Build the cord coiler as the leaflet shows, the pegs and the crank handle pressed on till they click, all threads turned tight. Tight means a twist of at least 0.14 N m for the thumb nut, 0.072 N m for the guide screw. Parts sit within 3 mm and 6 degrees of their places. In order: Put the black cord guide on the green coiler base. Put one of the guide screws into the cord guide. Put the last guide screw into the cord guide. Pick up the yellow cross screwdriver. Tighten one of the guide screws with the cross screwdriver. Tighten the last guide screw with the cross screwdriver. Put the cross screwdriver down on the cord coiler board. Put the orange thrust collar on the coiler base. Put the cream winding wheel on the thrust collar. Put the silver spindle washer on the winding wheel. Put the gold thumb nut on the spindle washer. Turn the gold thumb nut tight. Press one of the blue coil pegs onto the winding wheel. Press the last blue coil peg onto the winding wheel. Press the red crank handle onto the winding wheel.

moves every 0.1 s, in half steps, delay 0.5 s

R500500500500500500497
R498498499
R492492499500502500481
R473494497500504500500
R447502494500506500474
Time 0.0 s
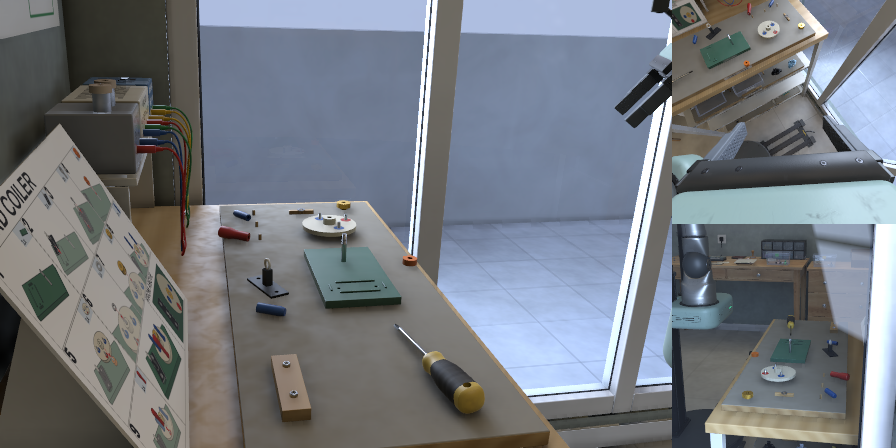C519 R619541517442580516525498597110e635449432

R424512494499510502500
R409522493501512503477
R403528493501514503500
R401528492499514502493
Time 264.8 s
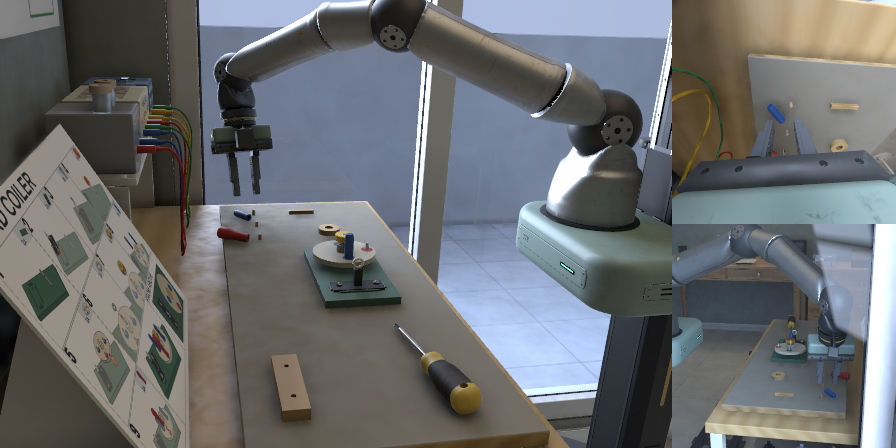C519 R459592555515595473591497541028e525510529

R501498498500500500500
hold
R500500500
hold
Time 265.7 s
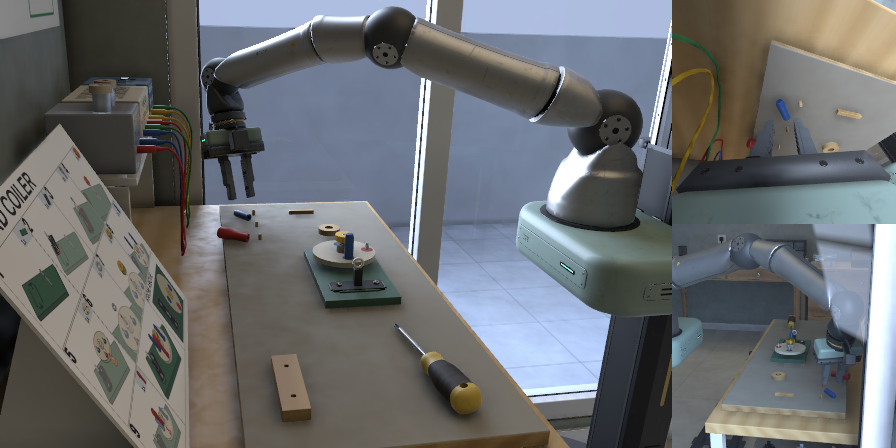C519 R458592553520593469584500554028e524514532

R499530502
R500522500
R498512499
hold
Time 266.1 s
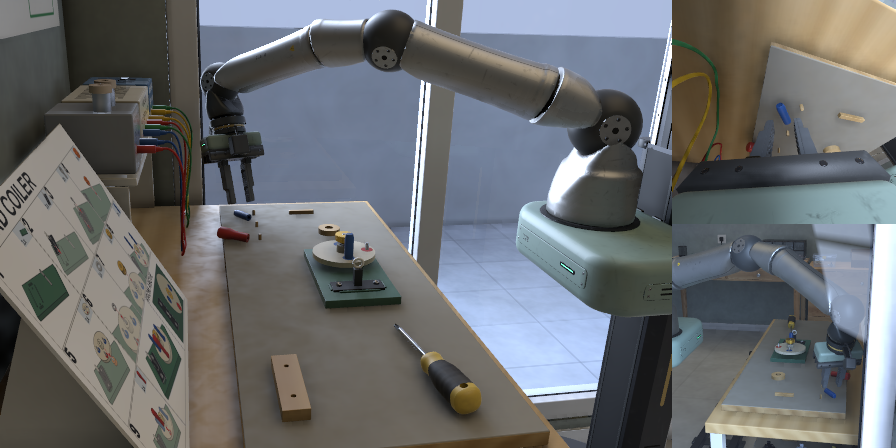C519 R458596553520593469584500554028e523516532

R500502500
R502502501500500500472
R500500500
hold
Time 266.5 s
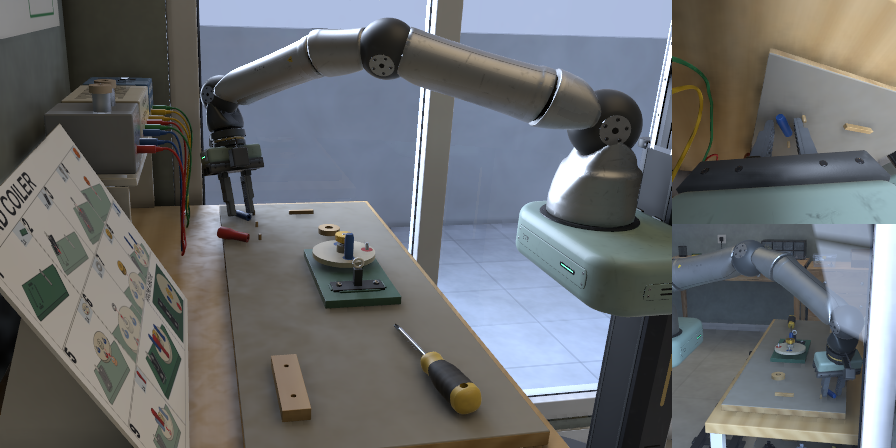C519 R457601553520593469584500554028e522519532

R500500500
hold
hold
R500490500
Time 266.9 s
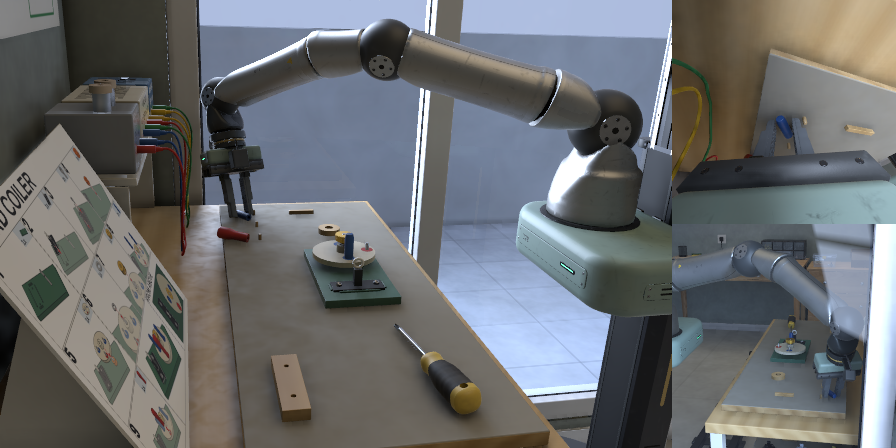C519 R457601553520593468584500554013e522519532

R501480498
R506472494497494503500
R510472489491488507500
R515478482487482512500
R519488477484476515500e520454499
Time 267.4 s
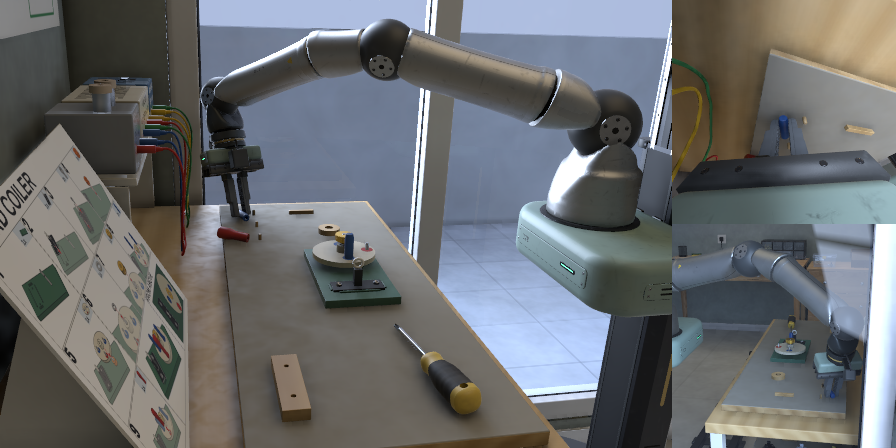C519 R457601553520593468584500554013e522519532

R522494474483474517500
R523494476485474518500
R522494474484474520500
R522494474484476520500
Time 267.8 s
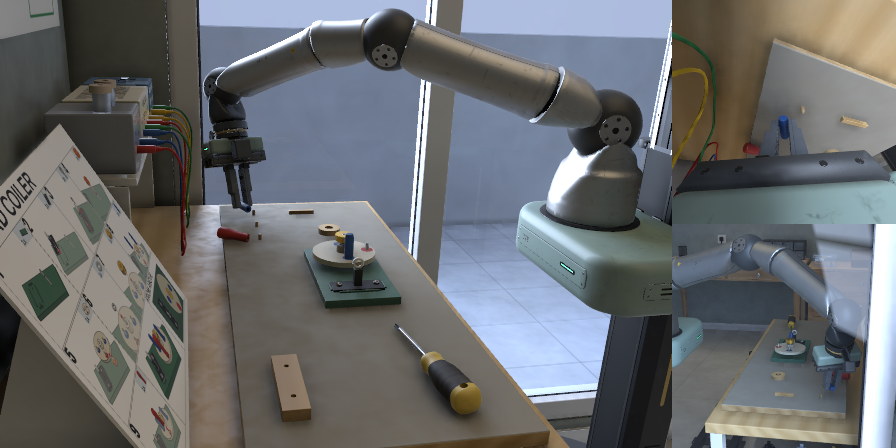C519 R459595552518592466581506559013e524512531

R521494476484476520500
R522494474486476521500
R524494475486476522500
R524494475486476522500
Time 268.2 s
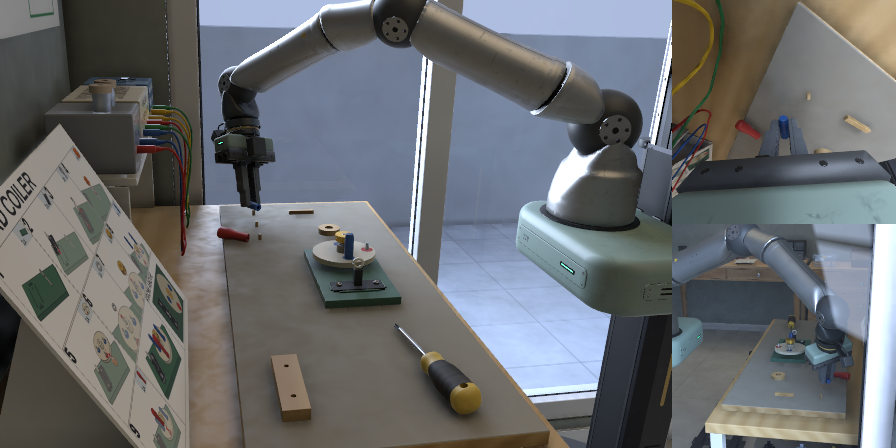C519 R464594546513590458565524572013e528502531

R521494476487476523500
R522494474487476523500
R523494476487478523500
R521494476489478526500
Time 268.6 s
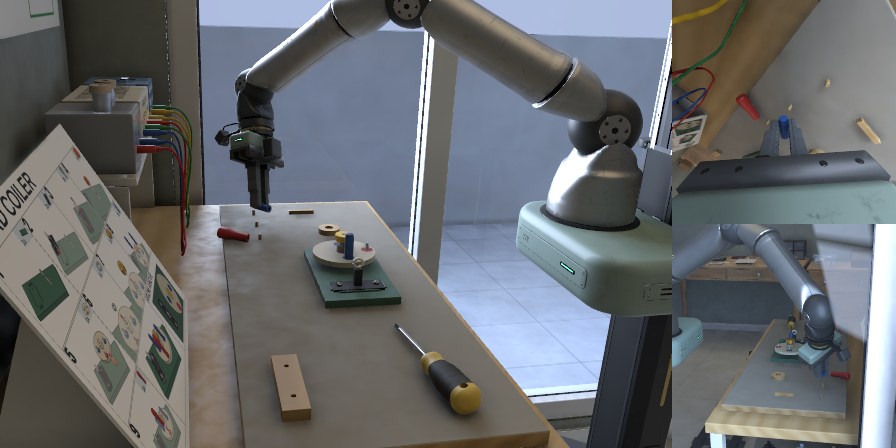C519 R469593540508586450545542579013e533495532

R522494474489478526500
R521494476489480526500
R521492476489480526500
R522494474491480526500
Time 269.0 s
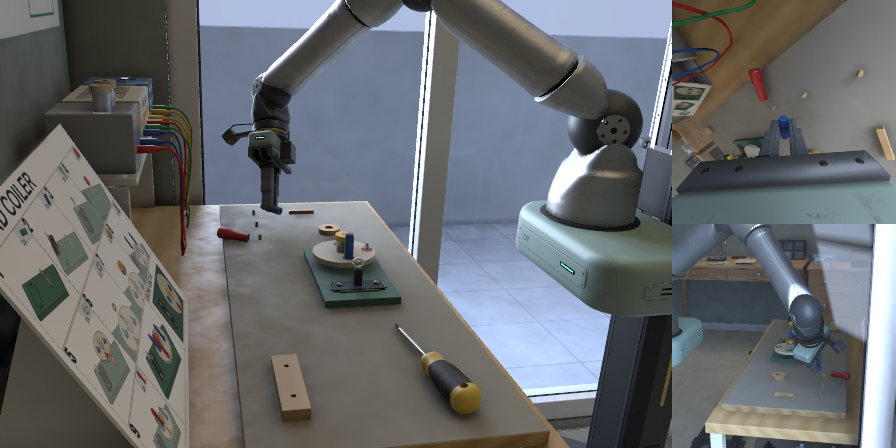C519 R474591534502581442521556580013e537489534

R523494476490480528500
R523494476490480528500
R521492476492480529500
R522492474492482529500
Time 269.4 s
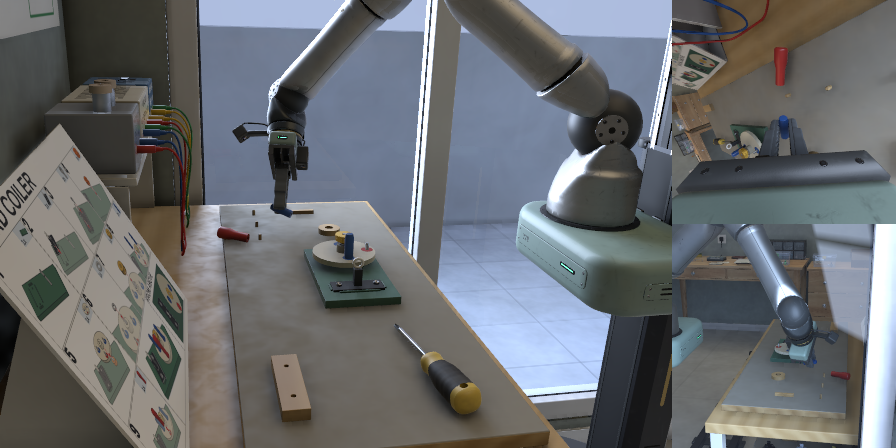C519 R479590529496576435495565576013e541484536

R521494476492482529500
R521494476494482530500
R524494475494484530500
R523492476493484531500
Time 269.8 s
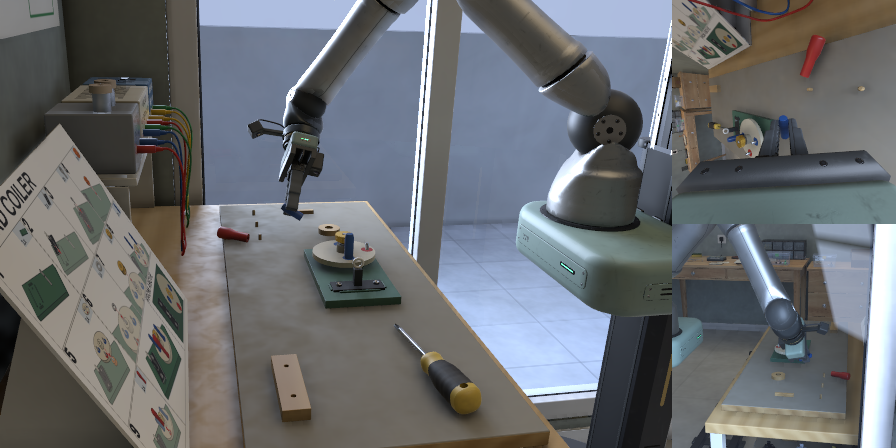C519 R484589523491570429469566569013e545481539

R521492476493484531500
R521494476493486531500
R523494476495486532500
R523492476497486533500
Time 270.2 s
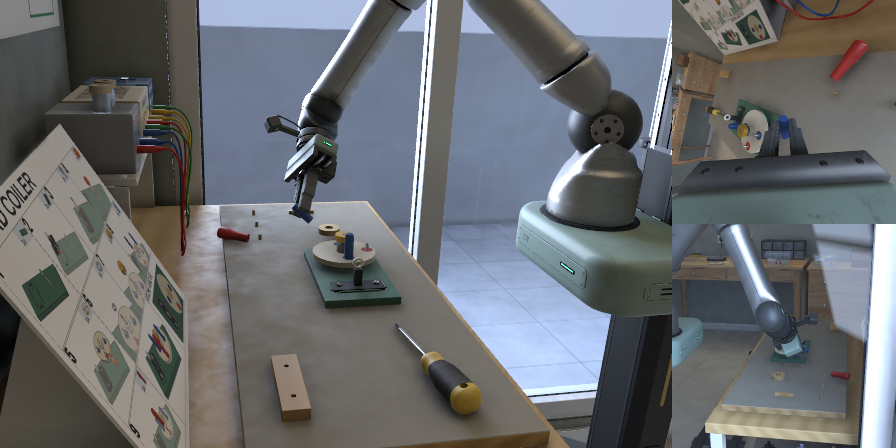C519 R489587517486563424446560559013e549478542

R521492476497486533500
R521494476497488533500
R523494476495488532500
R523492476497488533500
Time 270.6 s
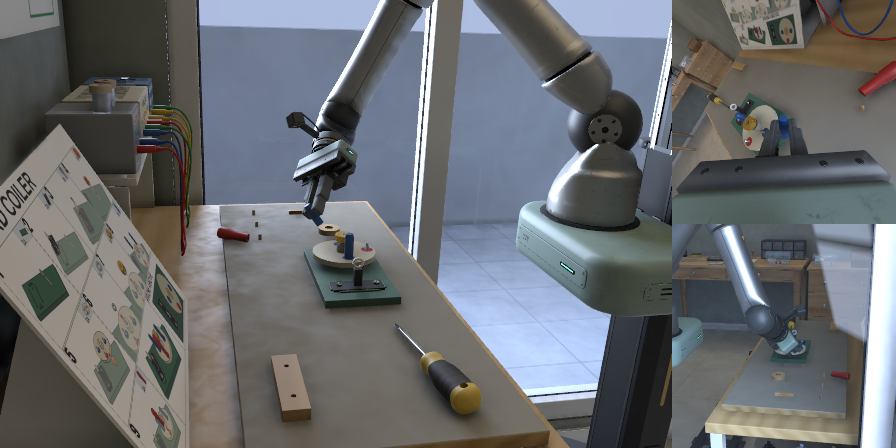C519 R494586512480555419426546549013e552476545

R521492478497490533500
R521494478497492531500
R516496485498494523500
R510496491499496515500
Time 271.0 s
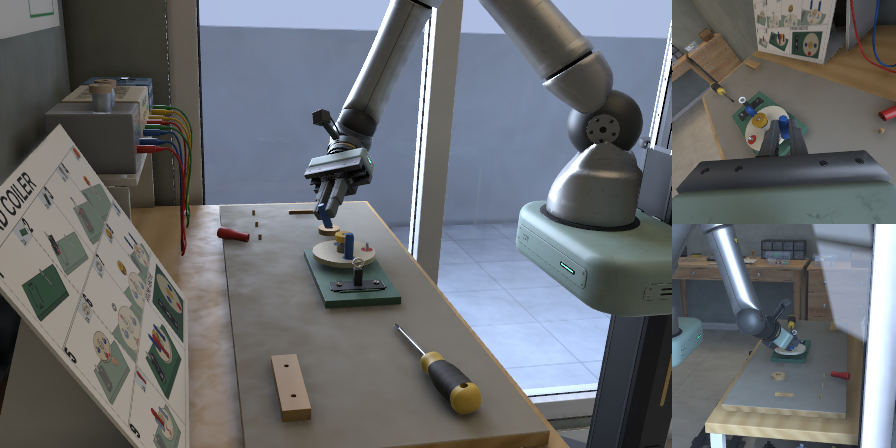C519 R499584506475547415412526540013e554476548

R504498495
R501500498499500502500
hold
hold
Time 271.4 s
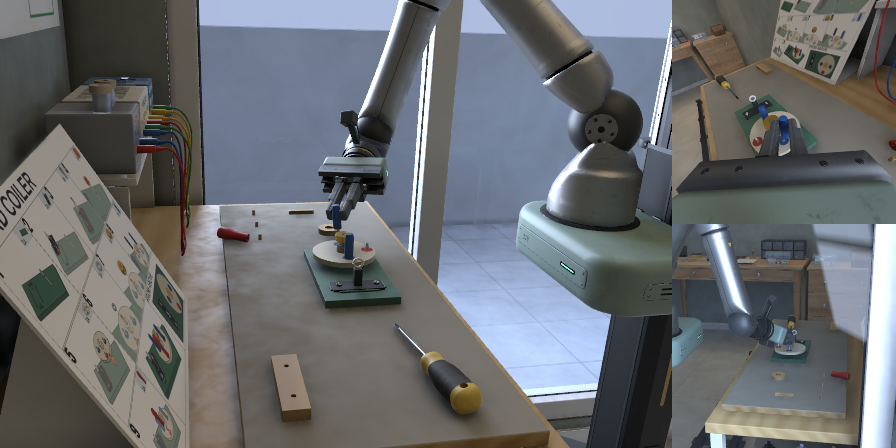C519 R504583501471539413406505534013e554476550

R500506500
R500512500
R498516499
R498518499
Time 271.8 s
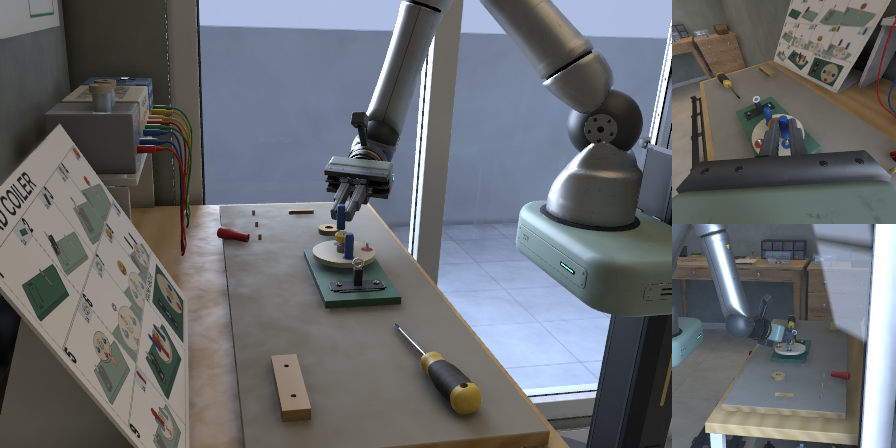C519 R504582500470537412405500533013e554476550

R498518499
R500514500
R502512501
hold
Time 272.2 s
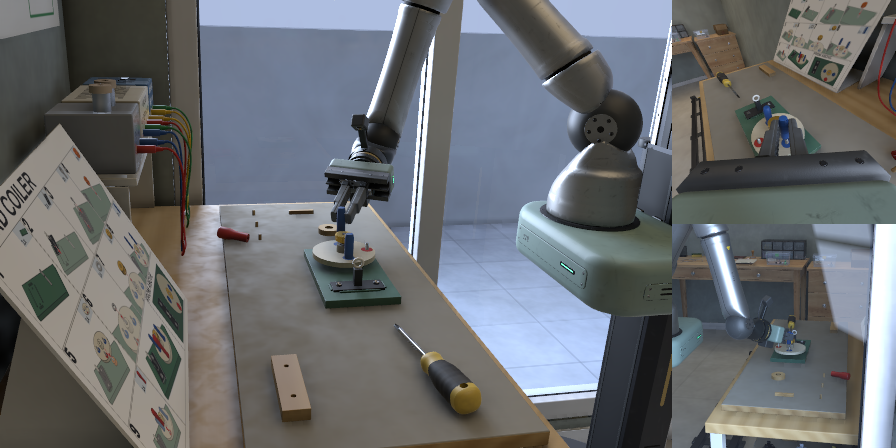C519 R504584500470537412405500533013e553477551

R501506498
hold
hold
R500504500
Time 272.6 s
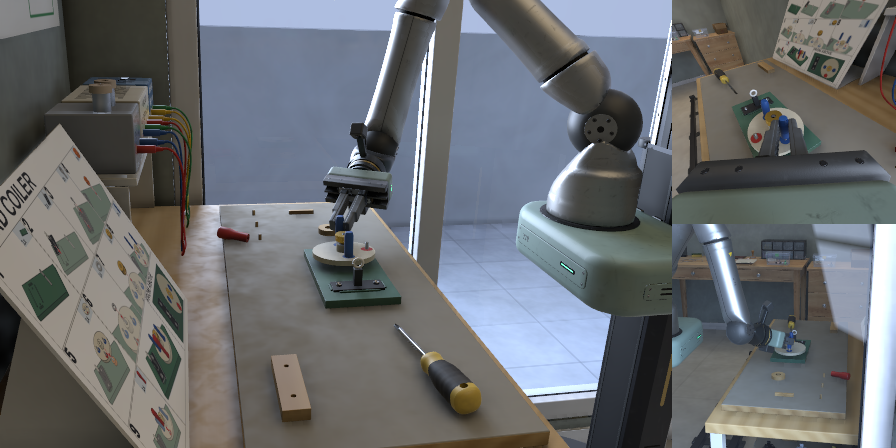C519 R504587500470537412406500533013e551480552

R500506500
R501510498
R501516498
R501518498
R500518500
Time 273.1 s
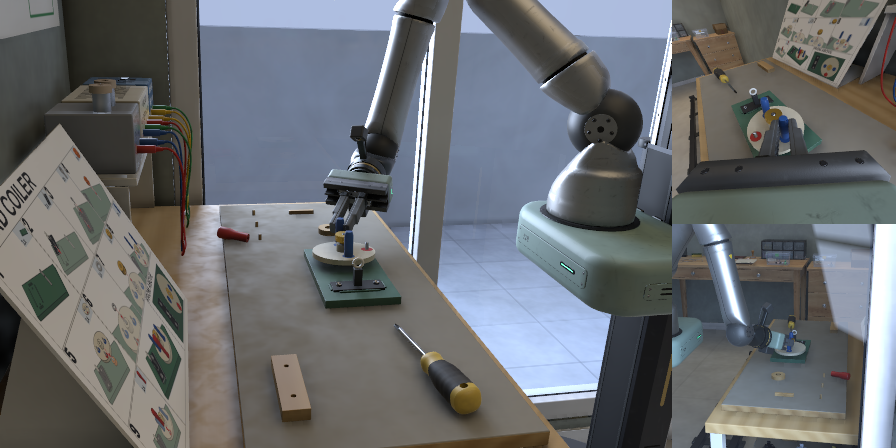C519 R504588500470537412405500533013e550480552

R500516500
R501518498
hold
hold
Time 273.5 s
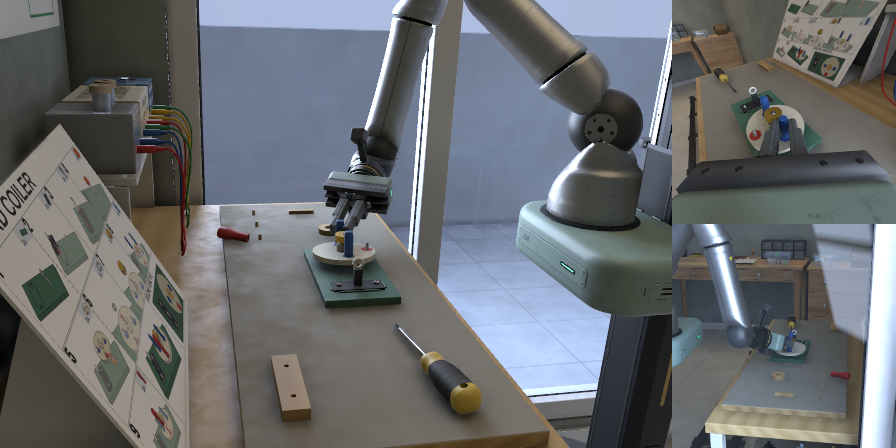C519 R504589500470536412405500533013e549482553

hold
hold
R501520498
hold
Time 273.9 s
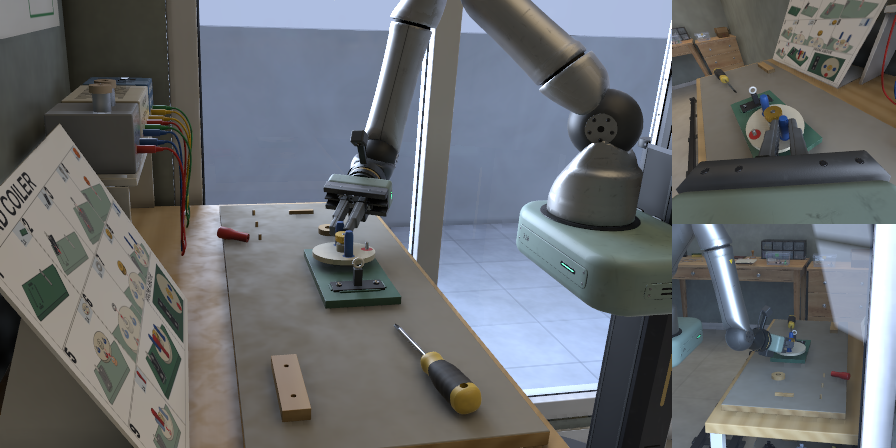C519 R504589501469534411405500533013e548483554

hold
R501516498
R501512498
R501506498
R501498498
R501496498
R500494500
hold
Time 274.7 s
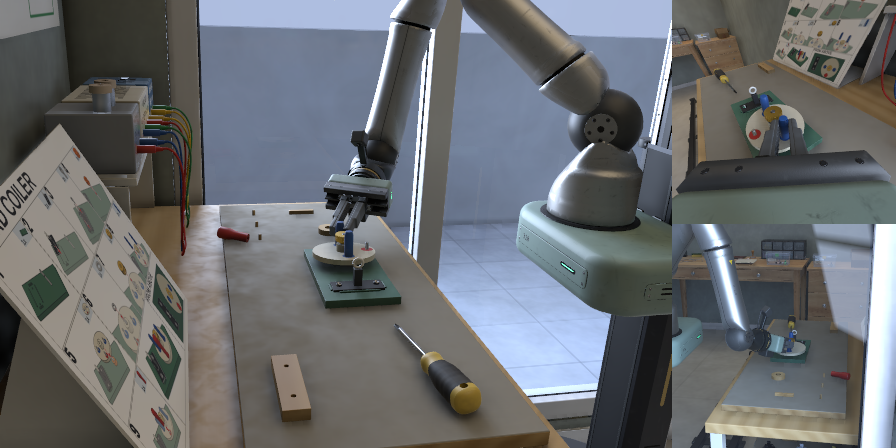C519 R504589500469534411405500533013e549483554

hold
R500498500
hold
hold
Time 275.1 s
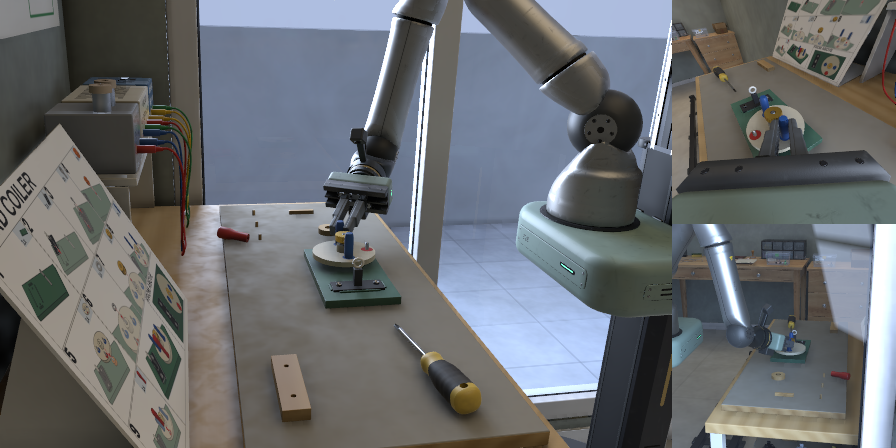C519 R504589500470537412405500533013e550481552

R502502501
R502506501
hold
R502502501
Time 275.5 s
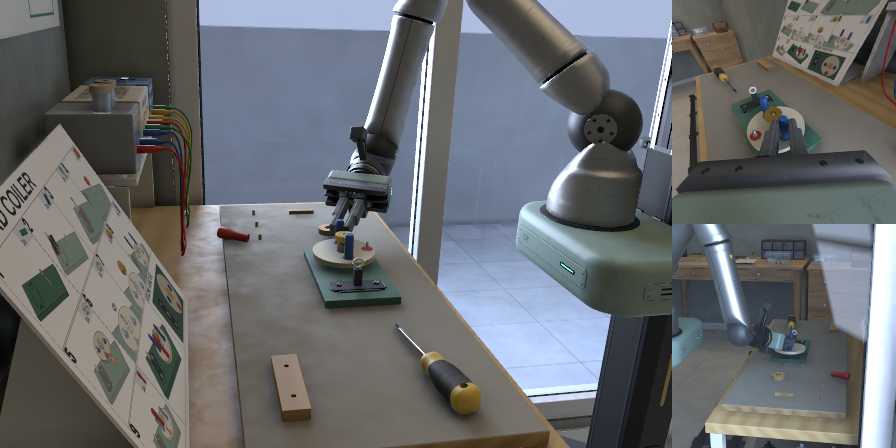C519 R504588500470538412405500533013e550480552

hold
R500502500500500500510
R500502500500500500508
hold
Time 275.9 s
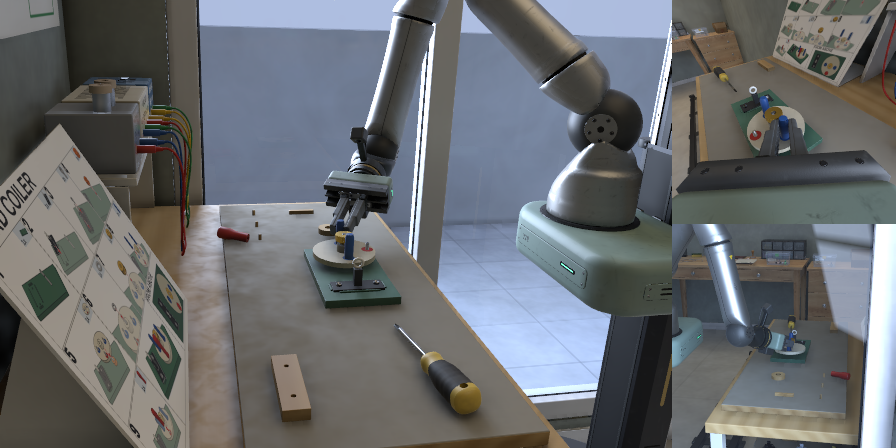C519 R504589500470537412405500533013e550481552

hold
hold
hold
R501488503
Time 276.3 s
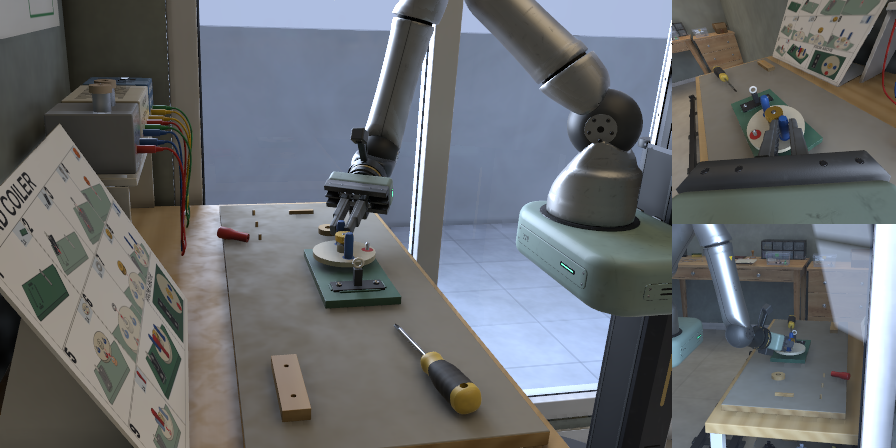C519 R504589500470537412406500533023e550481553

R502476505502500501503
R499466508503504499500
R493464513505508498507
R482476515510516497500
R474492514513524494508
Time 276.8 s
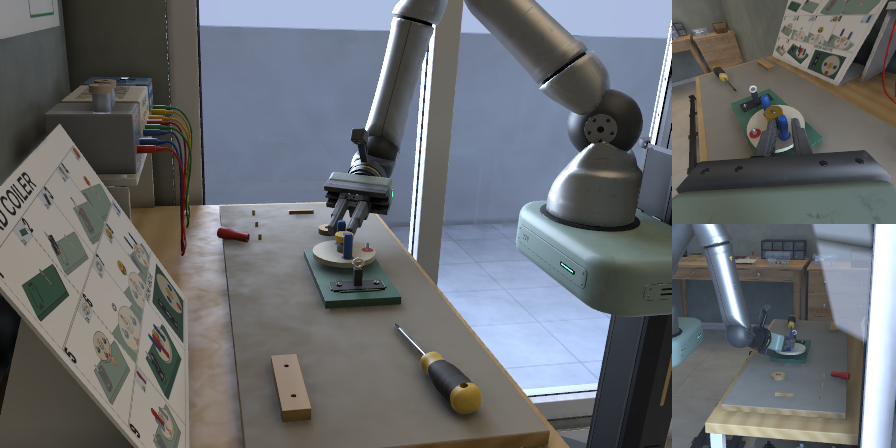C519 R505588501470537412406500533021e550480552

R468502512516528491500
R467506514516530491506
R467510516516532491500
R467510516515532488500
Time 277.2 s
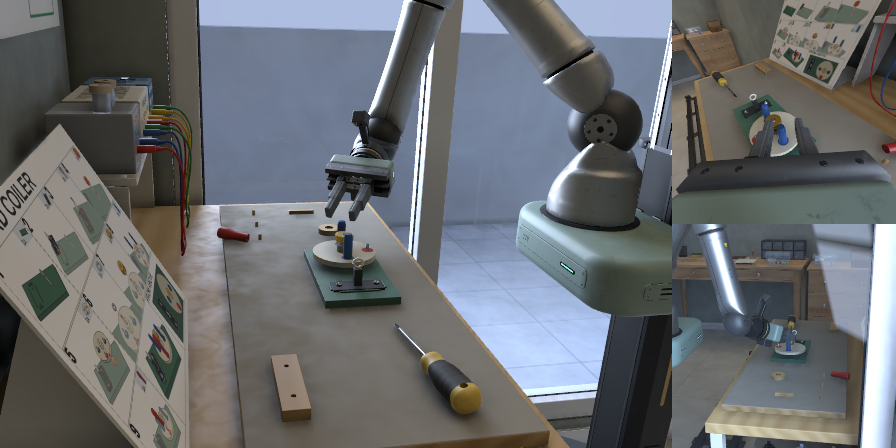C519 R503581503464542416408500539030e557473549

R467508514515532488500
R469508515515532488500
R471508515514532486500
R471506517512532485500
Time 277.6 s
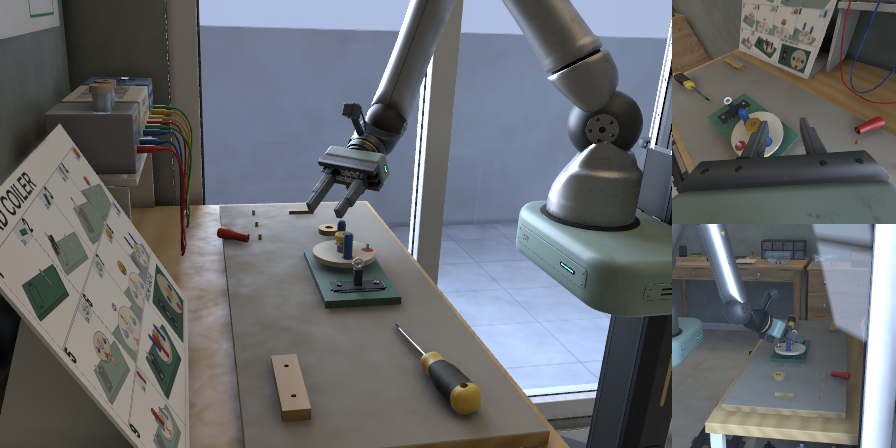C519 R496583506450554432419500559044e561468543

R469506516512532485500
R471508515512530485500
R472508513510530484500
R473506516508532484500
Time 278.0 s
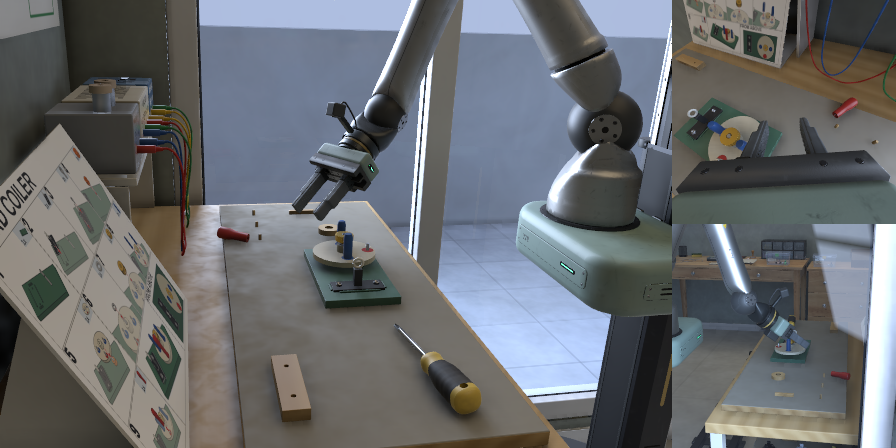C519 R489585510442566452436501577044e563465537

R473506516509532482500
R474508514507532481500
R474506514504530482500
R476506515504530482500
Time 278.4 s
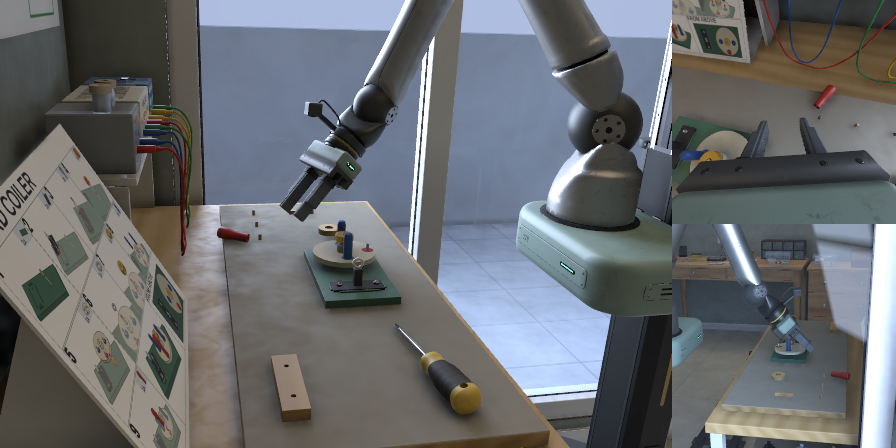C519 R482586513441576471457500590044e564464531

R476506515502532482500e478516509
R475506510502532482500e473518505
R474506512500530481500e472522507
R474506512500530481500e470526506
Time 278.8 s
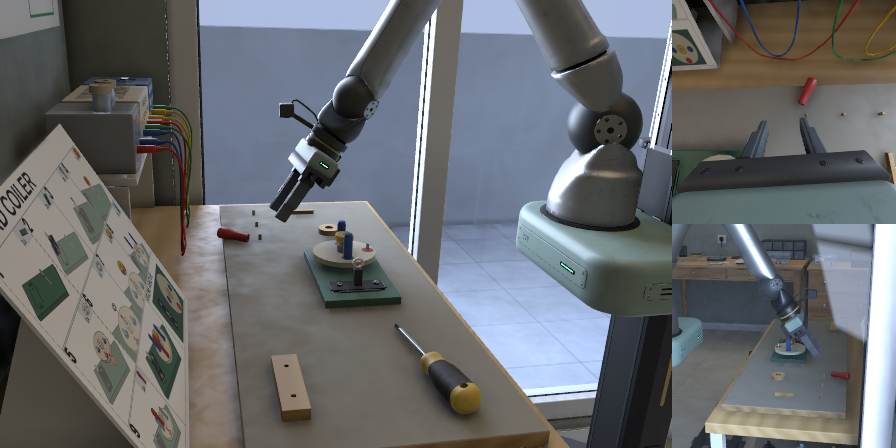C519 R476588516448585489480501598044e561466531

R477506511499530480500e469526504
R477506511498532482500e469528504
R475506510495532483500e466530505
R475506510495530483500
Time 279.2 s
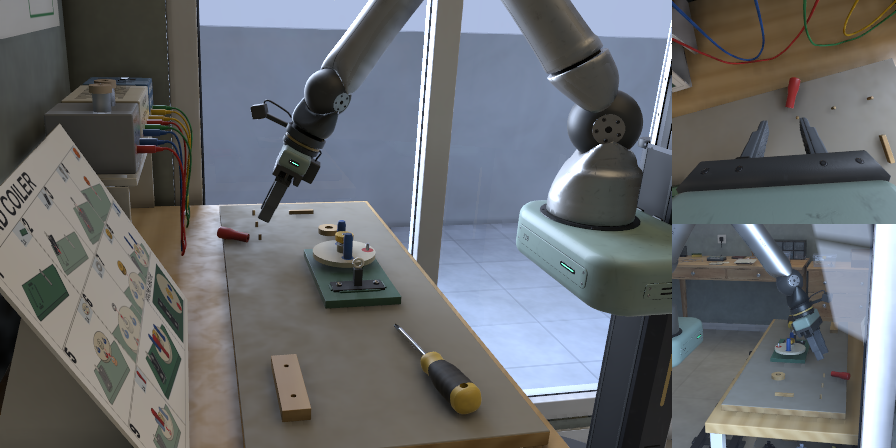C519 R471589519460591501504501600044e555470534

R476506508493530483500
R476506506492532482500
R476504508492530482500
R476504506491530484500
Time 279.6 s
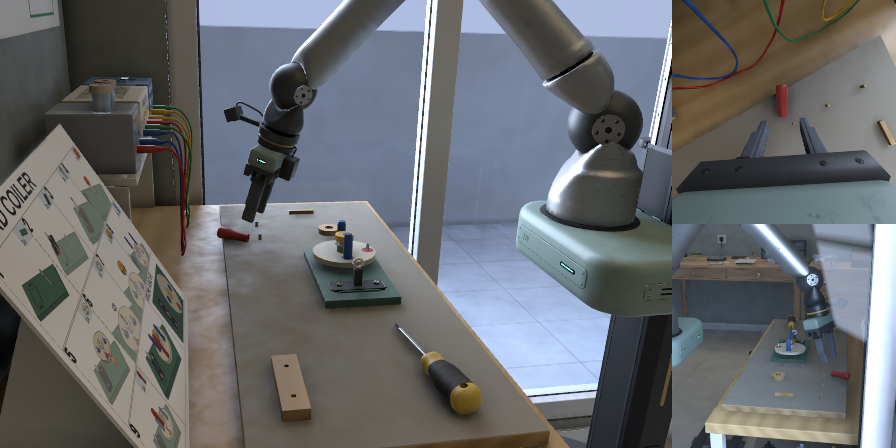C519 R465590522474596507529501596044e548477535

R476506506490530486500
R479504505491528488500
R483504505493520491500
R489502502494512494500
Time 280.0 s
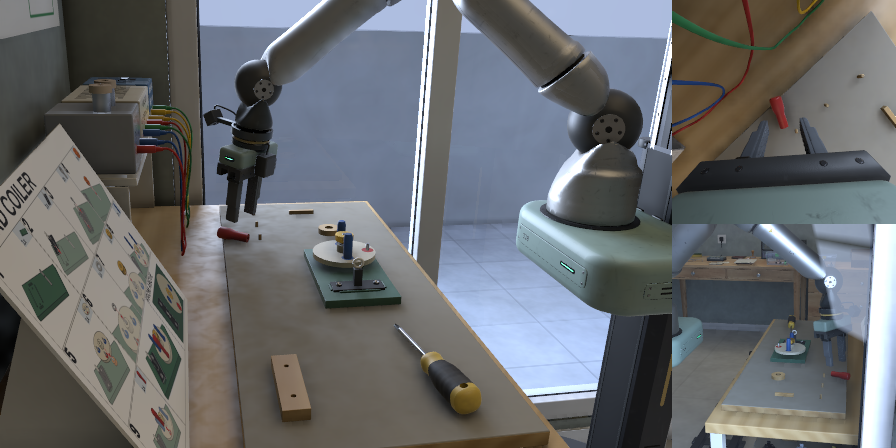C519 R460592524490599506551500586044e541485536

R495502502497506497500
R498500499
hold
R500500500
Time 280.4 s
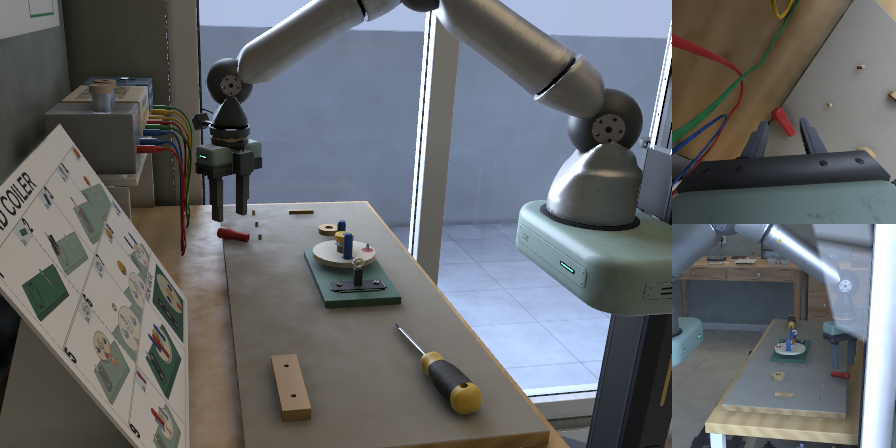C519 R455592525500600500567500574044e535493538

hold
R500504500
R499510497
R498520495500498500500
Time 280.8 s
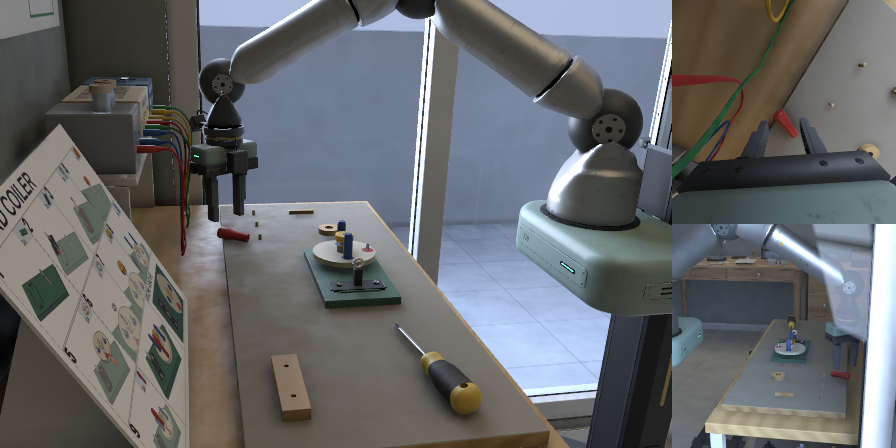C519 R455593525501600498569500572044e534494538

R498528495
R499532496500498500500
R499528497
R500518500
R500510500
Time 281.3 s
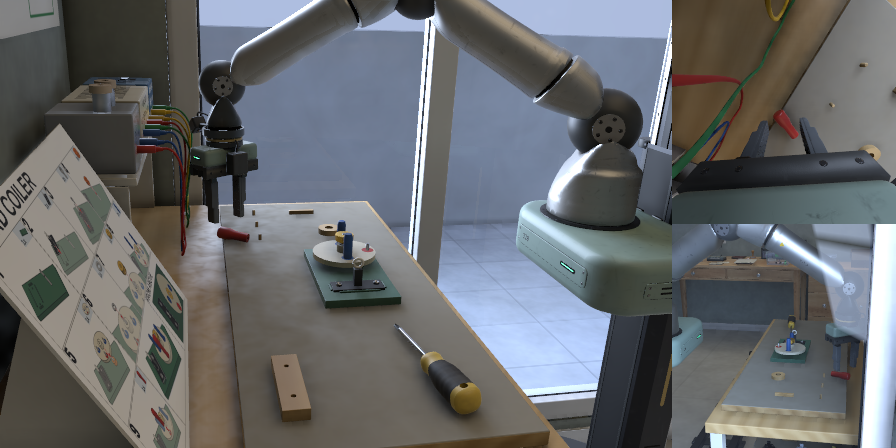C519 R455594525501600498569500573044e533495538

hold
hold
R500500500500500500460
R500500500500500500460
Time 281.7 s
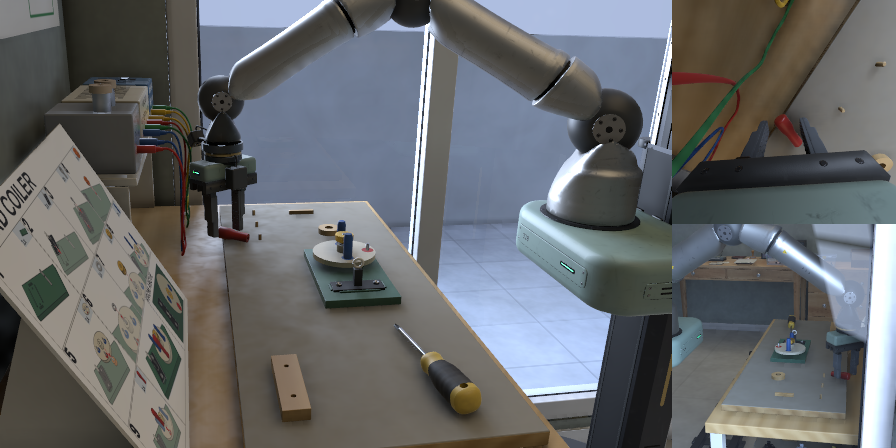C519 R454601524501600498568500574044e532498538

R500500500500500500471
hold
hold
hold
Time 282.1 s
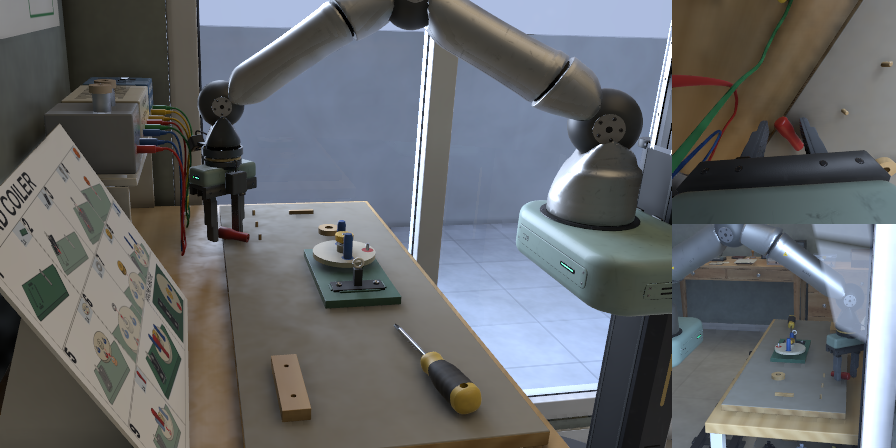C519 R454601524501600498568500573043e531499538

hold
hold
R500488500
R500474500
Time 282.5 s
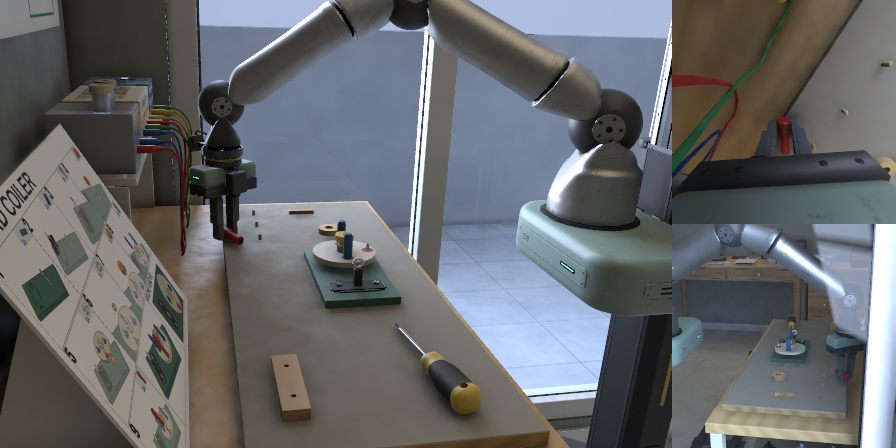C519 R454601524501600498568500573019e531499538

R500456500
R500442500
R500430500
R501428498
R505432498504500501500
R510440497507500505500
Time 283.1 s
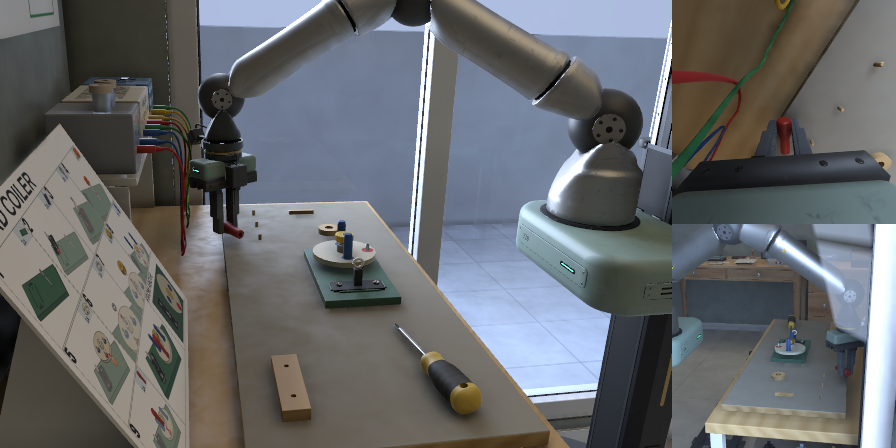C519 R454596524501600499568500574019e533496538

R520458492511502510500
R530476487517502519500
R540486483522502523500
R543490481523502525500
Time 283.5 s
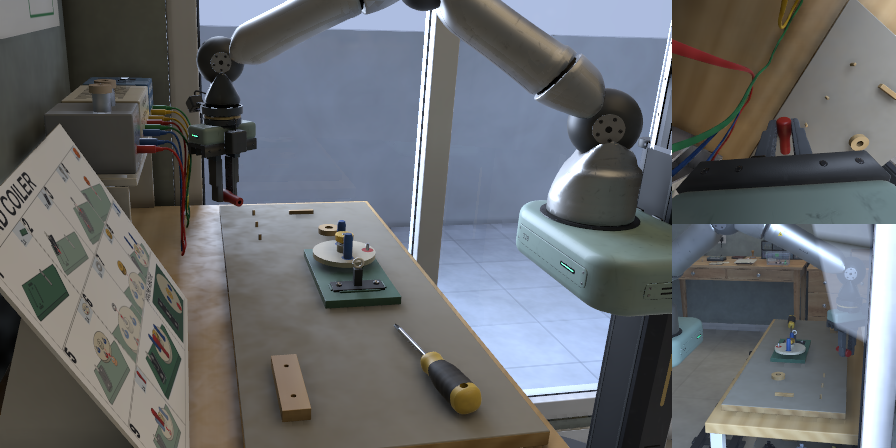C519 R455580524500600500568500573019e538489537

R543494479525502526500
R545492480525502526500
R545490480525502526500
R545490482525504524500
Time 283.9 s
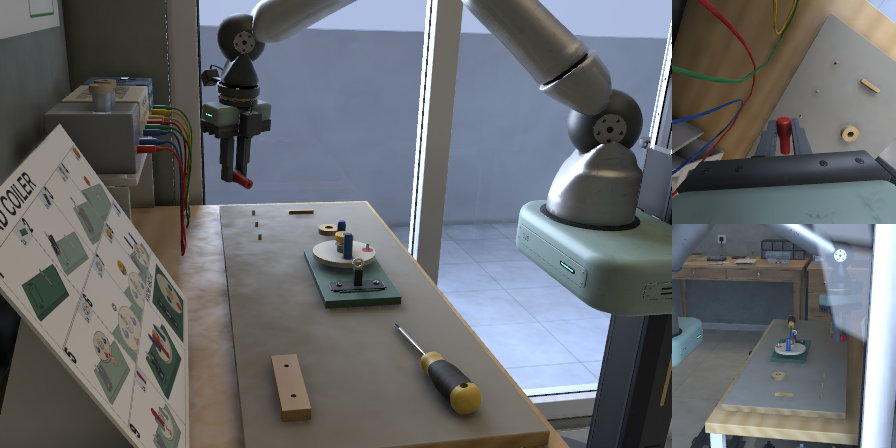C519 R461574521488599512569500573019e548476530

R545492480525504524500
R545492480527504525500
R547490481527504525500
R545488480525504524500
